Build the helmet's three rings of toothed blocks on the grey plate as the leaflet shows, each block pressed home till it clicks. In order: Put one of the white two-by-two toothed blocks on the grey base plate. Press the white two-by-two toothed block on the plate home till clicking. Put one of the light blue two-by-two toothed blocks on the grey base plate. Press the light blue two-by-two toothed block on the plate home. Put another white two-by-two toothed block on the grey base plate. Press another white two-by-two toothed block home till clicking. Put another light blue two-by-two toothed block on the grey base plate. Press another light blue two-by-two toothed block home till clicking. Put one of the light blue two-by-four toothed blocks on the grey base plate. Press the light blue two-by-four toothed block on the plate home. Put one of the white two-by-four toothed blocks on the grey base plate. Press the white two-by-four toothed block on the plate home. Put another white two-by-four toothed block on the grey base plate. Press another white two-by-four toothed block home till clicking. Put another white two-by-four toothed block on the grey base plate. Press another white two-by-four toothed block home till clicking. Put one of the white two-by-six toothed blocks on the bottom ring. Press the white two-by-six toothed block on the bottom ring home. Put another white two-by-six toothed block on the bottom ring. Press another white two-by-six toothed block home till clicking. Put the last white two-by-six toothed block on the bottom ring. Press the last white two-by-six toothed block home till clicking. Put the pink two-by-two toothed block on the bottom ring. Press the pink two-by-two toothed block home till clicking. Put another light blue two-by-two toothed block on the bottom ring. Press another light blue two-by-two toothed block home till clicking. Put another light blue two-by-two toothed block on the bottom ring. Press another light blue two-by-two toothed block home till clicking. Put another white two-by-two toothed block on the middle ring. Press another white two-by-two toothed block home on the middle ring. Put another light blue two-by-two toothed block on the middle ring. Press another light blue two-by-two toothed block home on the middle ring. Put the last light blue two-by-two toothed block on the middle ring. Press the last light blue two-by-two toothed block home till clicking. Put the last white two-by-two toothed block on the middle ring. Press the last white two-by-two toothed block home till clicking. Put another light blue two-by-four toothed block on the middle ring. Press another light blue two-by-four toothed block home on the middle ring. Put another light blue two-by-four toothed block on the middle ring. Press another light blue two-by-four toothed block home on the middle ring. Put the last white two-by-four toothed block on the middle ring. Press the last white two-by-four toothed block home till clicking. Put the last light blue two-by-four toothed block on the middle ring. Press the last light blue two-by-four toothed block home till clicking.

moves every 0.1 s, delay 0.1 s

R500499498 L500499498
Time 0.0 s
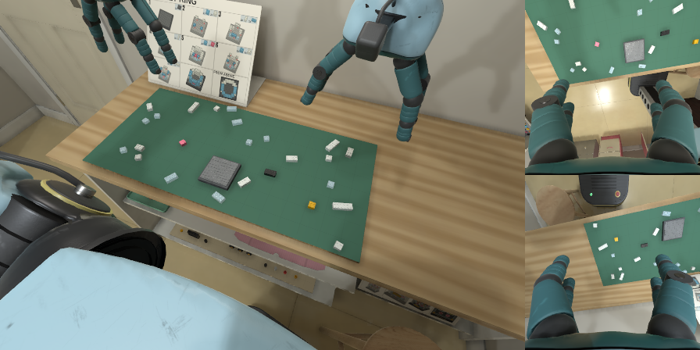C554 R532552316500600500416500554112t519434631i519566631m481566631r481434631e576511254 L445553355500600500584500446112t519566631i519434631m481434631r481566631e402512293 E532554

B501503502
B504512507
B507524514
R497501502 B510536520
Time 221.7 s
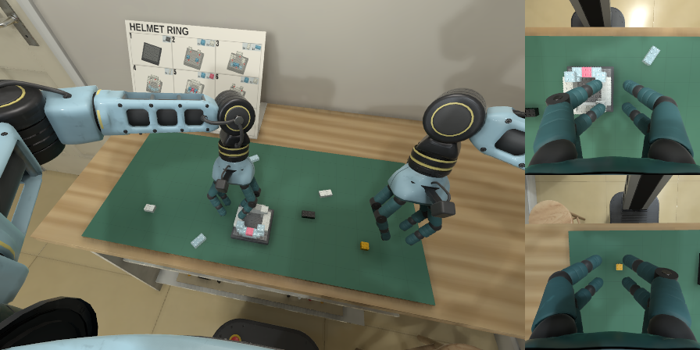C553 R562607297492593464402499519027t519478631i519521631m481522631r481478631e617552261 L483621318494593464402501520026t519522631i519479631m481482628r481522631e416554312 E510553

Lm500493505
L497508500m500492506
L497501500m500491506
L495493498498501503500m500490506
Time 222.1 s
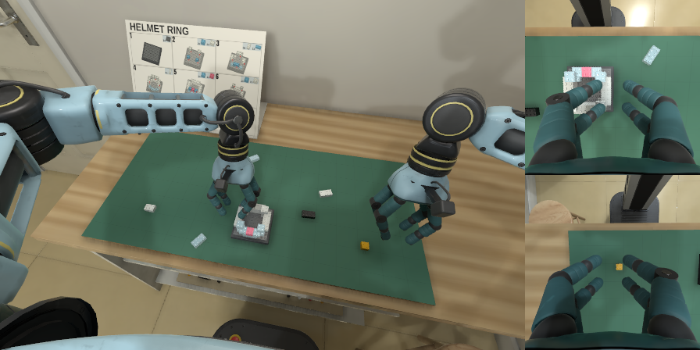C553 R562607297492593464402499519027t519478631i519521631m481522631r481478631e617552261 L483621318495593465402502520026t519522631i519479631m481482629r481522631e416554312 E510553

L486489490499508503500m500490506
L475487479499517502500m500491504
L462494467500527501500m500496501
L453504461500534501500m500504497
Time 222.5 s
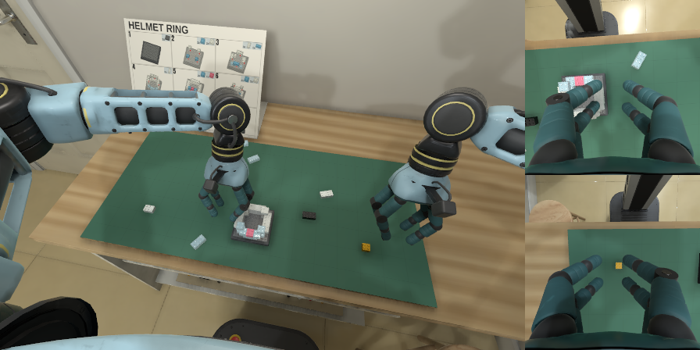C553 R562606296492593463402500519027t519478631i519521631m481522631r481478631e617552259 L478618313489593465405500530026t519521631i519479631m481472635r481522631e414552309 E510553

L453515461499534501500m500506496
L458519467499531501500
L470520476499522501500
L481518485499514501500
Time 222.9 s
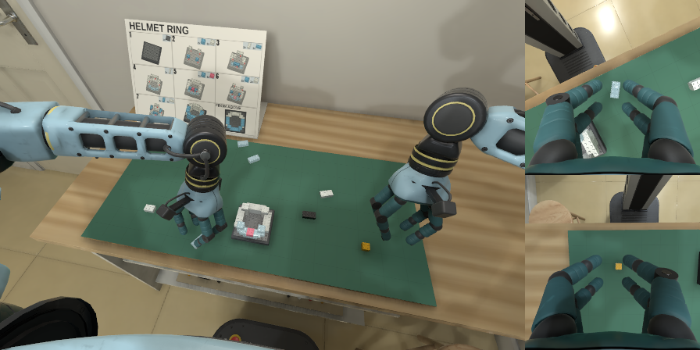C553 R563606297492593463402500519027t519478631i519521631m481522631r481478631e618552259 L463622302477593472422500563026t519521631i519479631m481478631r481522631e404553304 E510553

L491514492e499502499
L496510496500503500500
L499505498500501500500
hold
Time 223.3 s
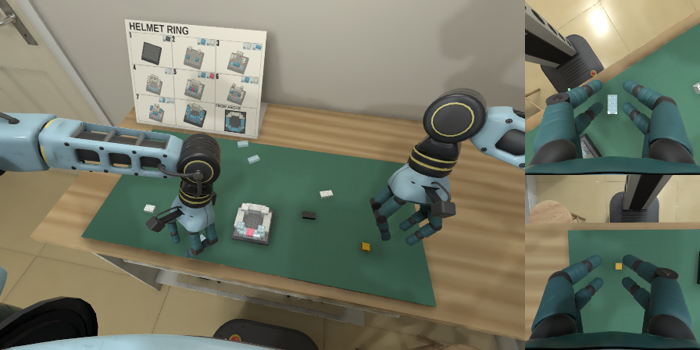C553 R562607296492593463402500519027t519478631i519521631m481522631r481478631e617552259 L459627299474593473428500570026t519521631i519479631m481478631r481522631e401554303 E510553

hold
hold
L500506499t500496500i500504500m500504500r500495500
L500511500
L500512500500499500500t500496500m500504500
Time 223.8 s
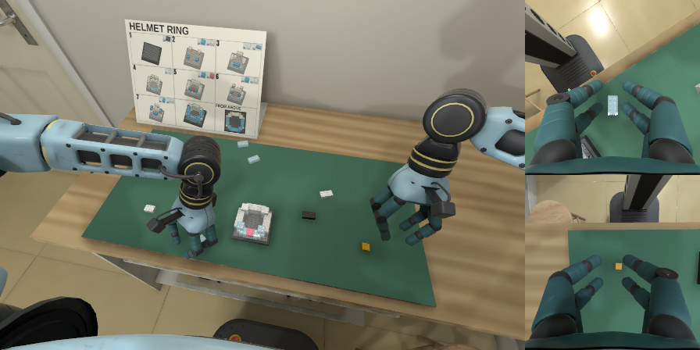C553 R562607296492593463402500519027t519478631i519521631m481522631r481478631e617552259 L460629299474593473428500570023t519520631i519480631m481480631r481520631e402555303 E510553

L500508500t500496500i500504500m500504500r500495500
Lt500496500m500504500r500495500
Lt500496500i500504500m500504500r500495500
Lt500496500i500504500m500504500r500495500
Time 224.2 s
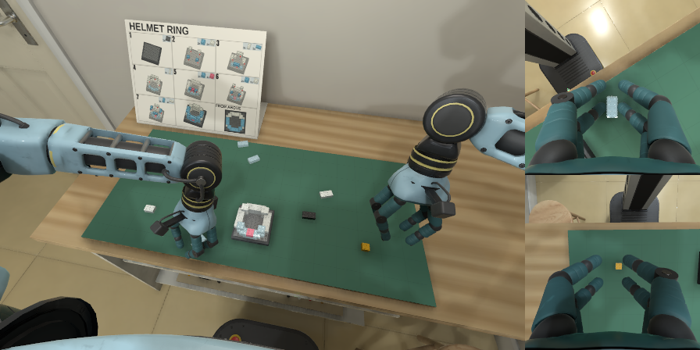C553 R563607296492593463402500519027t519478631i519521631m481522631r481478631e618552259 L460631299474593473428500569014t519515631i519484631m481484631r481515631e402556303 E510553

Lt500496500m500499500r500501500
Lt500496500i500504500m500499500r500500499
Lt500495500i500504500r500500499
Lt500495500
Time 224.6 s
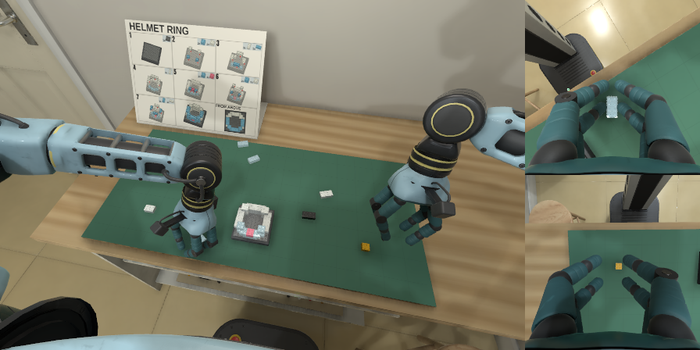C553 R563607296492593463402500519027t519478631i519521631m481522631r481478631e618552259 L460631299474593473428500569005t519510631i519489631m481484631r481515631e402556303 E510553

Lt500495500i500504500
Li500504500r500501500
hold
Lt500499500
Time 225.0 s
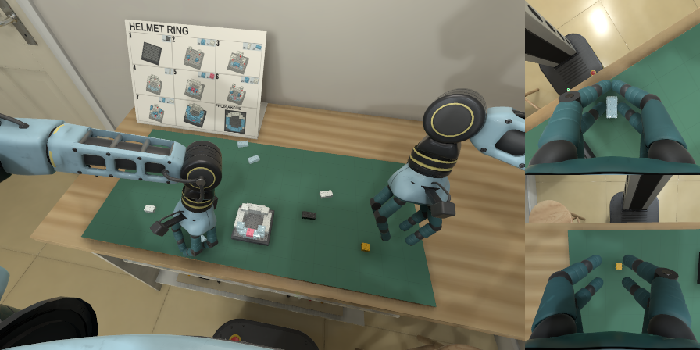C553 R563607296492593463402500519027t519478631i519521631m481522631r481478631e618552259 L460631299474593473428500569000t519505631i519492631m481484631r481515631e402556303 E510553

Lt500496498i500505498m500506498r500495498
hold
L500497499r500495499
L500493499500501500500m500504499
L500488500500504500500
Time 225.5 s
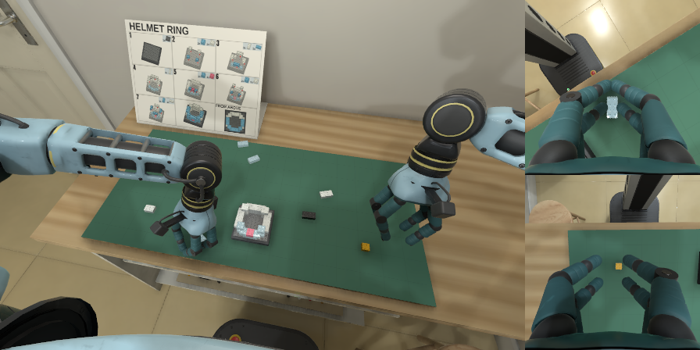C553 R563607296492593463402500519027t519478631i519521631m481522631r481478631e618552259 L460631299474593473428500569000t519505631i519492631m481486630r481514630e402556303 E510553

L501485501500508500500
L504484504500517501500
L507486506500526501500
L510487508499534501500
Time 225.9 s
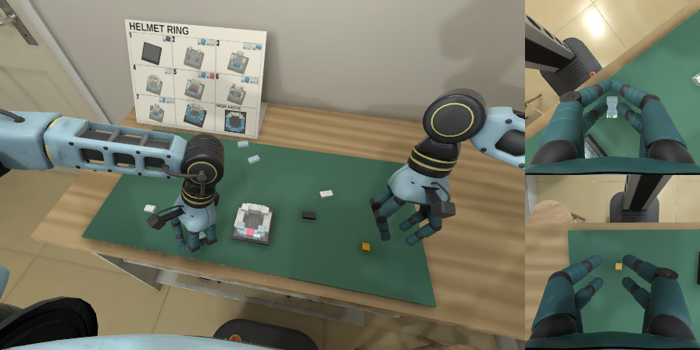C553 R563607296493593463402500519027t519478631i519521631m481522631r481478631e618552259 L460626300471593476437500577000t519505631i519492631m481485631r481514631e403554304 E510553

L512488510499540502500t500497499i500504498
L513489510500543502500
L513490510500544502500e524490512
L513491511500544502500t500498499e521489510
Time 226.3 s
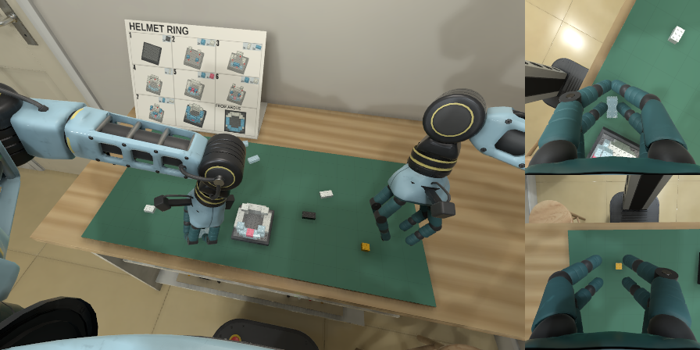C553 R562607296493593463402500519027t519478631i519521631m481522631r481478631e617552259 L464622304461592491478500598000t519505631i519492631m481485631r481514631e411552308 E510553

L514491511500544502500i500504498e520488509
Re499499502 L515492511501544502500e517488507
L515492510501544501500
L515494509501544501500
